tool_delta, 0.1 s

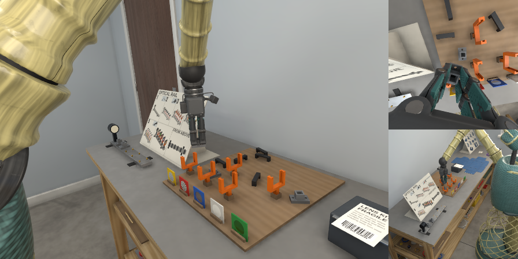R -11 276 788, 0 100 -1, 8 -1 -100, 21. Base. Camera 1284, -2 30 95, 100 8 0

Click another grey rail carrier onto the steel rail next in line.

R455469498501499493479 B500500500
